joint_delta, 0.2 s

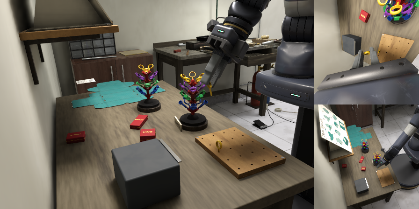R joints -17 29 100 -30 24 -67, 552 102 986, 53 -6 -85, -81 -34 -48, 21. Torso joints 521. Base. Camera 918 552 1151, -41 -84 -36, -89 46 -6

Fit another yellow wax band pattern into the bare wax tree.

R583471485669566527499
